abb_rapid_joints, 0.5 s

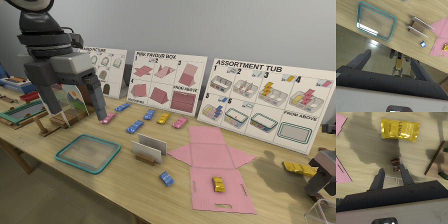R joints 101 72 -104 113 -88 85 -151, 390 -325 48, 0 1 -100, 21 -98 -1, 42. L joints -14 128 35 115 130 -87 41, 342 272 237, 0 0 -100, 0 -100 0, 110. Torso joints 291. Base. Camera 127 18 404, 82 17 -54, 21 -98 0
T_ROB_R: MoveAbsJ [100.8,71.9,-104.2,113.3,-88.3,84.9,-151.1], vmax, fine, tool0;
T_ROB_R: g_MoveTo 41.8;
T_ROB_L: MoveAbsJ [-14.2,128.3,34.5,115.4,129.9,-87.0,41.0], vmax, fine, tool0;
T_ROB_L: g_MoveTo 110.0;
Set_torso [290.9];
Set_base [0.0,0.0,0.0];

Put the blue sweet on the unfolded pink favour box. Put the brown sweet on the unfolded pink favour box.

T_ROB_R: MoveAbsJ [100.6,73.6,-104.1,112.6,-88.7,85.2,-153.4], vmax, fine, tool0;
